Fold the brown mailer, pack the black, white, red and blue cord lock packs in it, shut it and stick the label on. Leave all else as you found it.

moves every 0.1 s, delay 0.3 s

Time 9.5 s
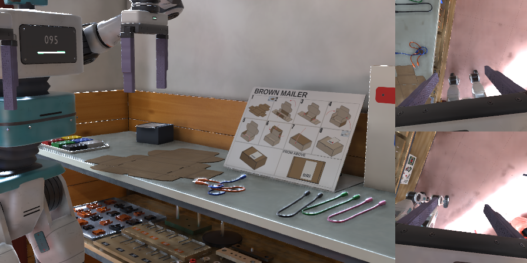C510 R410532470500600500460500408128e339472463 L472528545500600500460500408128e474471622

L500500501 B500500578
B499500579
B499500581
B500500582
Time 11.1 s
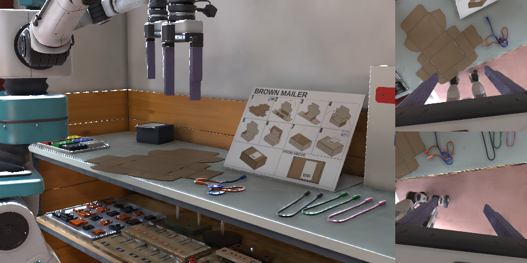C510 R492532551500600500551500414128e456472489 L467528645500600500551500414128e407471692

B500500539
B500500532
B500500525
R500500499 B500500519
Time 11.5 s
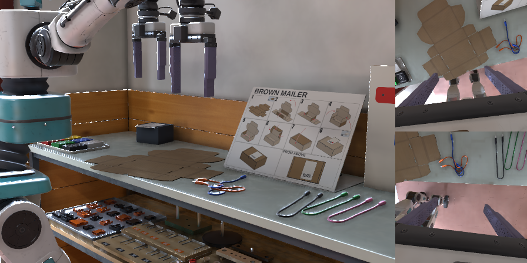C510 R496532569500600500564500423128e469472502 L458528659500600500563500423128e392471696

B500500512
hold
hold
hold
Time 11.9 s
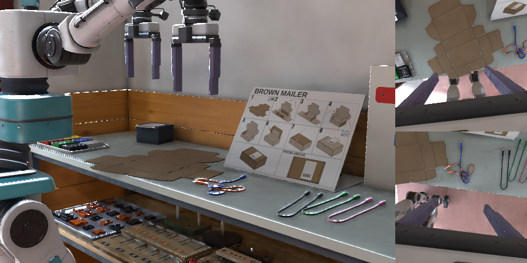C510 R498532578500600500569500428128e474472508 L453528665500600500569500427128e386471697

hold
hold
hold
L500499498500502500500
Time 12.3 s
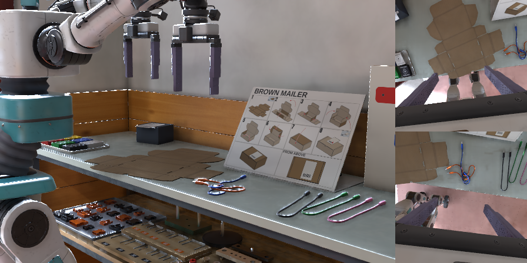C510 R498532579500600500569500428128e474472507 L453528665500600500569500428128e386471697

L500497494500505499500
L500495489501508498500
L500493485501512497500
L500492482501515497500
L502493483502517496500e500493495
L505493486503519494500e498492496
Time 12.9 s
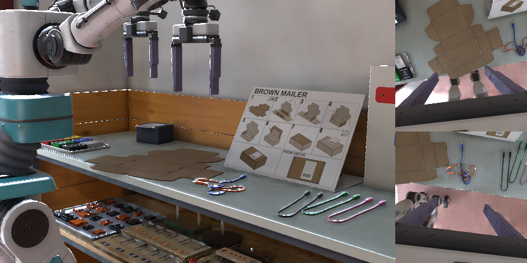C510 R498532579500600500569500428128e474472507 L453526662502600501562499421128e386470696

L509494491504520492500e497495500
L515496498504519490500e495497503
L521497505505519488500e493498505
L526496511506520486500e491499507
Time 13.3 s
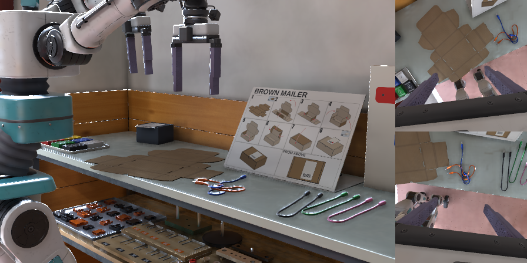C510 R498532578500600500569500428128e474472507 L454523655510599503538499407128e386468695

L529494515508521485500e490500508
L530492517510522484500e489500509
L530490517513524484500e487500510
L529486517516525483500e487501510
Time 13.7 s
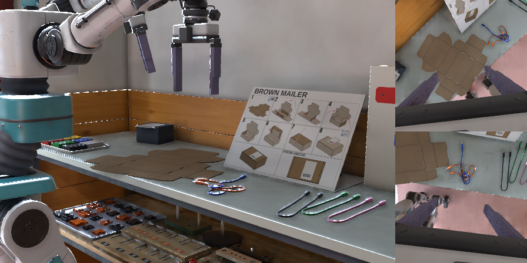C510 R498532578500600500569500428128e474472507 L463521657528596505512502401128e383467697

L528483516519527482500e486501510
L527480515521528482500e485501510
L525478512524529482500e484501510
L521476509528529482500e484502510
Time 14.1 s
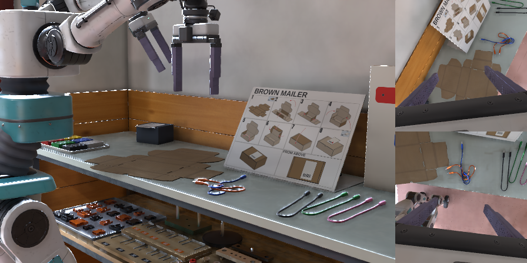C510 R498532579500600500569500428128e474472507 L478516665556582508474527407128e377467702

L517474505531530482500e483502510
L514472500533531481500e482502510
L513470491536532478500
L512471478536531476500
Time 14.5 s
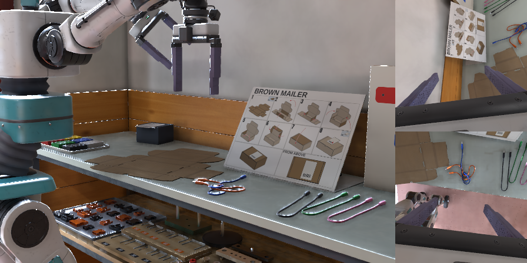C510 R498532579500600500569500428128e474473507 L488506670579561506452568445128e369468706

L509476465531529476500e497510506
L502483456527528477500e501510504
L493490450527528479500
L484498446527529480500
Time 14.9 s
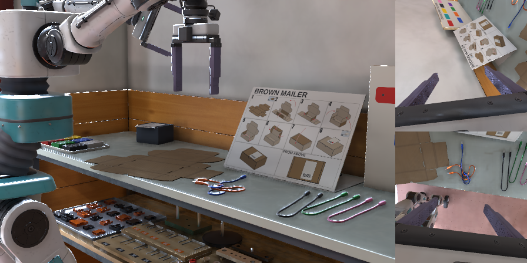C510 R498532579500600500569500428128e474472507 L494493663594531488470595511128e365471709

L475507445527531480500
L467518446528531481500
L460528449529531483500
L453537454529532484500e501509503
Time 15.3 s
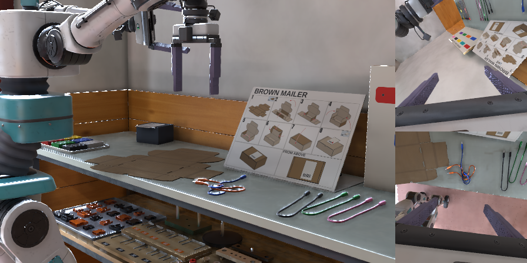C510 R498532579500600500569500428128e474472507 L490490644591514460509586550128e366475711

L449545462528532485500e502515504
L446553472527532487500e502513503
L445558481527531488500e501509502
L445560491527531489500e501510502
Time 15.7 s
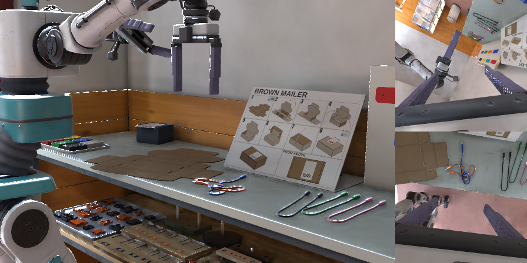C510 R498532578500600500569500428128e474472507 L470504619563519425563545564128e367482713

L447561501527530490500e501510502
L450561511527529492500e501509502
L454559519526528493500e502508501
L459556526525527494500e502508501
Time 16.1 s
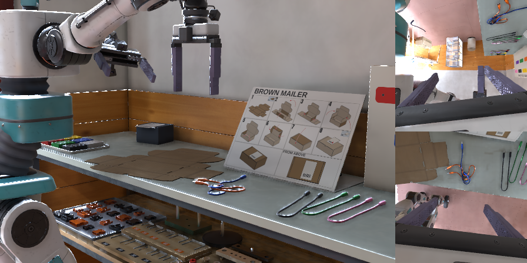C510 R498532578500600500569500428128e474473507 L445530612529545416593507536128e367487714

L463552532524525495500e501506501
L468546537523523496500e501507501
L473540540522521497500e502507500
L478535540520520498500e502506500
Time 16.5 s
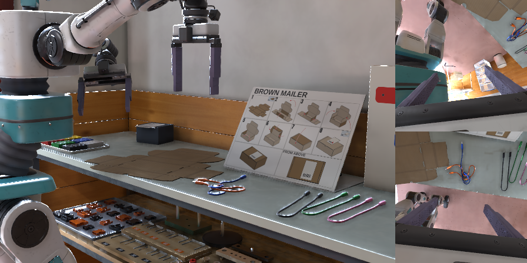C510 R498532579500600500569500428128e474473507 L426556622503573432599490494128e367491715

L483530540519518498500e503506499
L486524539518516498500e501504500
L489519537517514499500e503505499
L491516534516512500500e501506501
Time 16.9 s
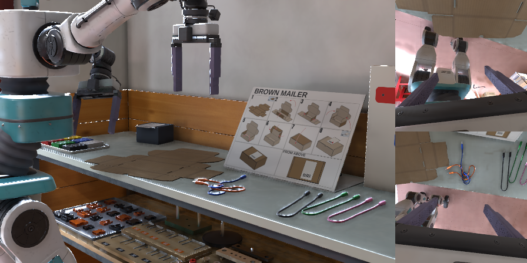C510 R498532579500600500569500428128e474473507 L414573639489591459591492460128e367494715

L494512531514511500500e502504500
L496509527512509500500e500503501
L497506523510508500500e501503500
L498504519508506500500e499502501
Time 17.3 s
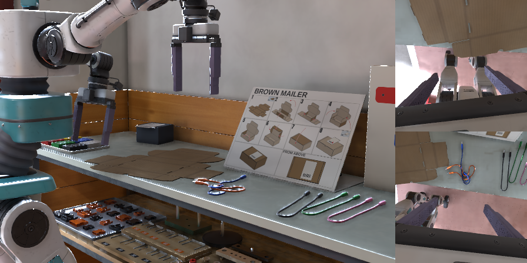C510 R498532579500600500569500428128e474472507 L410581654486597483582502442128e367496716

L499503514506504499500e501501499
L499502510505503500500e501500500
L499501505503502500500e502501499
L500501502
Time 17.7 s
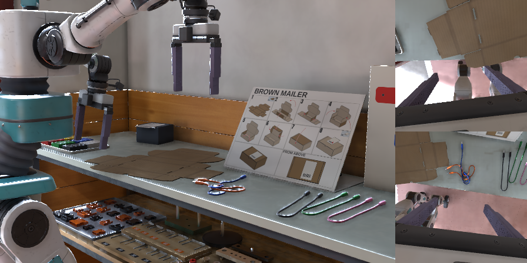C510 R498532579500600500569500428128e474473507 L408584665485599501574512433128e367498716

hold
hold
hold
hold
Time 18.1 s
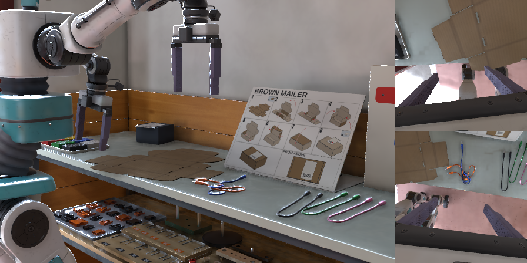C510 R498532579500600500569500428128e474472507 L408584667485599505572514432128e367498716

R501501500501502500500
R503503499501504501500
R505505498502507501500
R508507497504510502500e500513493
R509510497505513503500e500516492
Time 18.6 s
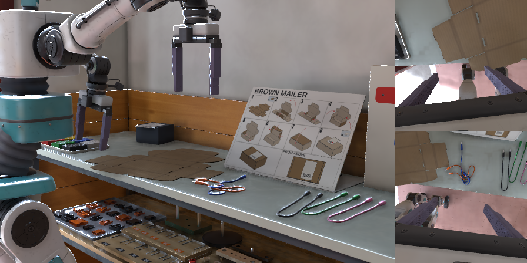C510 R498533579500600501568501426128e474473507 L408584667485599505572514432128e367498716

R510513498505516504500e501520492
R511517500505518505500e502524492
R511520502506519505500e503528494
R510523505506520507500e504532495
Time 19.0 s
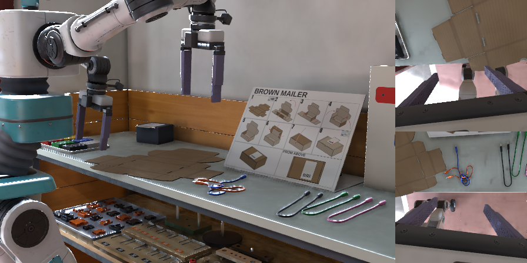C510 R501536577497600507554508416128e475478504 L408584667485599505572514432128e367498716

R508527510505520508500e507533500
R507530515504520509500e509534505 L500500500
R505532520504519510500e510536509 Le500500499
R502533526503518510500e512535513
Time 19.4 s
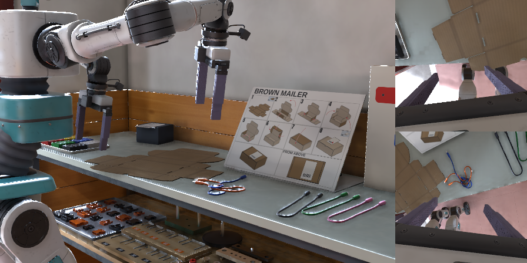C510 R506546579490598518525520405128e476491502 L408584667485599505572514432128e367498716

R499532533501517510500e514533520
R496531538499515510500e516530526
R493531542498513509500e517524531
R491528545497512507500e517520535
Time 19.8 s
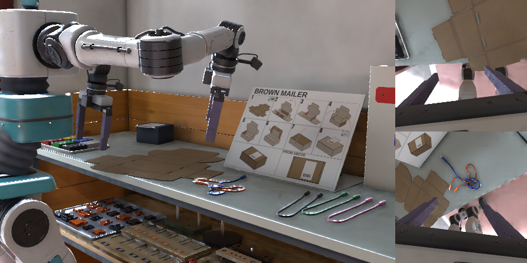C510 R508562591481594528489526404128e483511509 L408584667485599505572514432128e367498716

R490524546495510505500e517515539
R489520545493508502500e516509541
R489517544493508500500e515503542
R490515541493507498500e513498542
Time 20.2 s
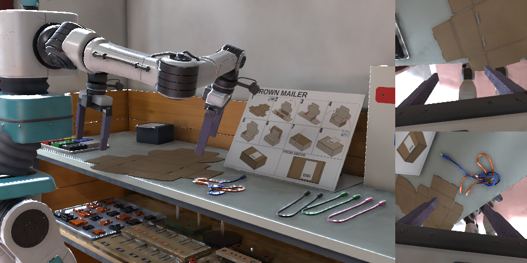C510 R504574611474593527469518407128e491520525 L408584667485599505572514432128e367498716

R493511537492506495500e511493543
R496508534493506493500e508490539
R499505530494506491500e506488537
R502503525494505490500e504485533
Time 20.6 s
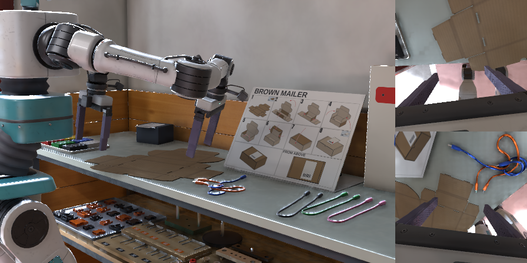C510 R500581629479596517459508409128e497520545 L408584667485599505572514432128e367498716

R504500522495505490500e503482532
R506498519496504490500e501484526
R507497515497504491500e500484522
R507497512497504492500e499485518
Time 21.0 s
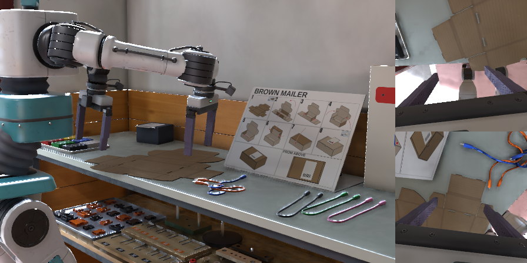C510 R500583641494599509453505412128e499513560 L408584667485599505572514432128e367498716

R507497509498503493500e499488513
R505497506499501495500
R503497503499501497500
hold
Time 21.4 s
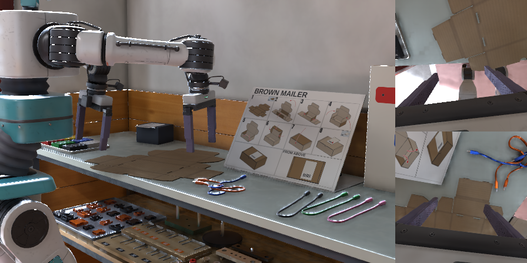C510 R503581647507600504449508415128e498507569 L408584667485599505572514432128e367499716

hold
R502506502500500500460 L500505500500500500460
R504512505501500500460 L500510500500500500460
R504514505500499500460 L500511500500500500460
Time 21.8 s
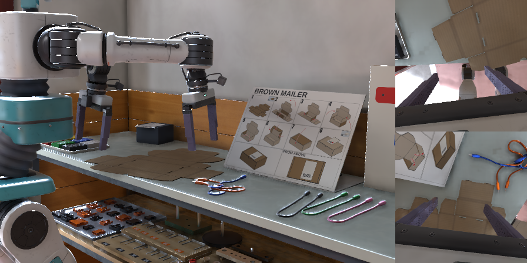C510 R504581648510599503448508415128e498506571 L408584667485599505572514432128e367499716

R505513505 L500511500500500500460
R505513505500500499460 L501511500500500500460
R505513505501500499460 L501511500499500500460
R504514505501500500460 L500511500499500500460
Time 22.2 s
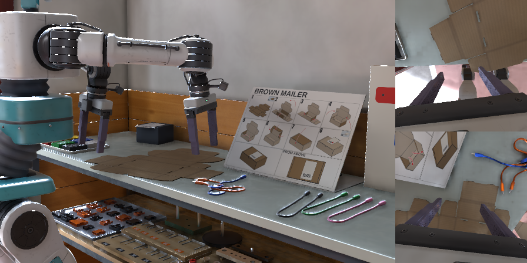C510 R506586650510599503449508415088e497509573 L408589667485599505572514432088e367501716

R504514505500500500460 L500510501500500500460
R505513505500500500460 L500510500500500500460
R505513505500500500460 L500511500500500500470
R504513504500500500460 L501511500
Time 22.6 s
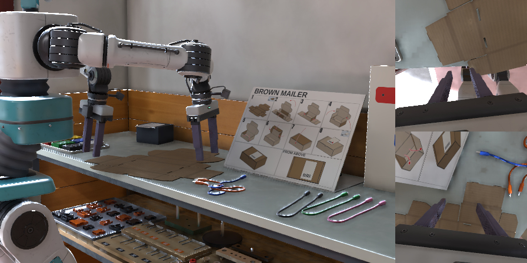C510 R508592652511599504448509415063e496512576 L408594667485599504572514432030e368504715

R504513504501500499460 L501511500
R503514504501500499475 L501512500
R500514502500500500500 L502511500
R496508500 L505506501
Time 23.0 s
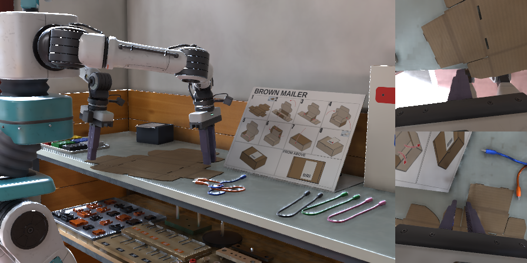C510 R510598654511599504448509415004e495515578 L409599667485599504572514432000e369507715

R493502498 L507502503
R491501498500502500500 L504500509
R492501499500505500500 L501500516
R491501499500507501500 L498500521
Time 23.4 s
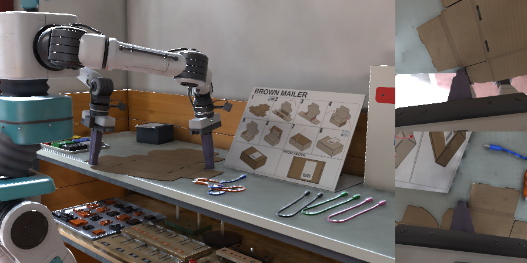C510 R509602654511599504449509415000e495516579 L410602668485599504572514432000e370509714

R489501499500508501500 L497500523
R489501499500507500500 L497500524
R489501500500507500500 L498500524
R490501500500507501500 L498500521
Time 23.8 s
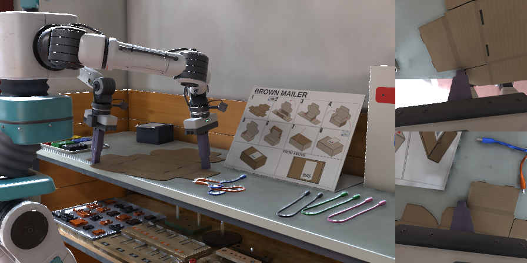C510 R506602654511599503442509419000e495516579 L410602675485599504572514432000e366508716

R493501500500506501500 L497499517
R502499500 L491498510
R510495501 L487495504
R506484502501500502500 L495487506500500499500
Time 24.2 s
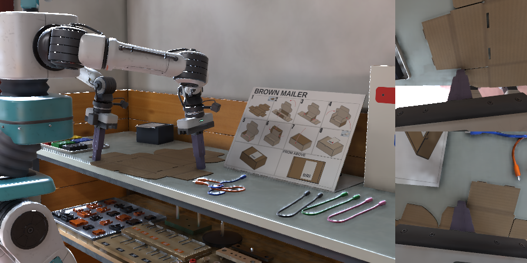C510 R502602654512599502433510427000e495517579 L409601686485599504572514432000e359507718

R491477504503500504500 L507482511500500498500
R470484509506500508500 L518485519499500498500e500490501
R453495514508499512500 L526493527499500497500e504494499
R446501515509499514500 L533498532499500496500e508500499
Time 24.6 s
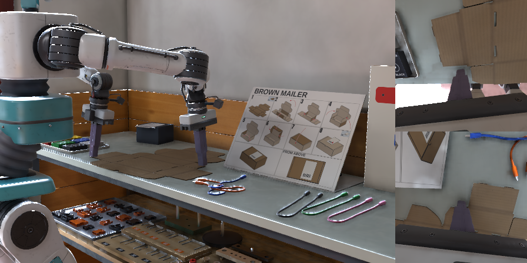C510 R502596655508600504432509427000e496514578 L407596689487599504572512432000e354504720

R445501516510500515500 L535501534499500496500e511503498
R445500516510500515500 L535502535499501495500
R445500515509499514500 L536502535499501495500
R445499515510499514500 L536501536499500495500
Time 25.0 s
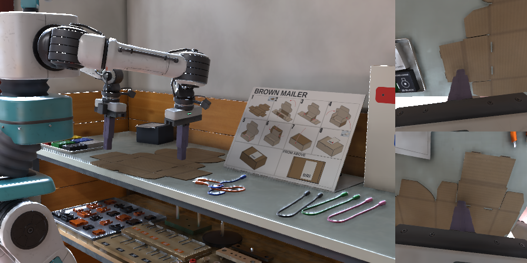C510 R480594661489598518431505428000e496518575 L421595703492600502573507432000e357503719

R449499514509499514500 L533502533499500495500
R469499509506500509500 L520501520
R490500503 L506501506501500498500
R499500500
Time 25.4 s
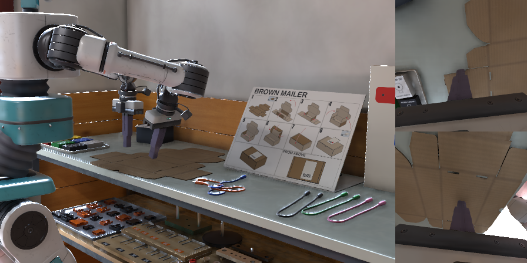C510 R456594668468590531431501427000e494526574 L436595718499600499573500431000e365507716

hold
R500501500500500500540
R501505498500499500540 L500504499
R501510497499499500540 L500508498501499500500
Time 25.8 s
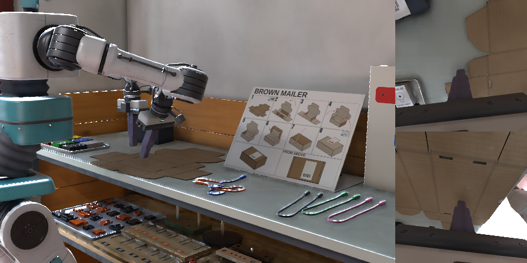C510 R453594668466588533431501428000e494527574 L438595719500600499573499431000e365507716

R501513498499499500540e499502501 L500510498
R501515499500499500540e499502500 L500510498
R501516499500500500540 L500511499
R500516499500500500521 L501511498
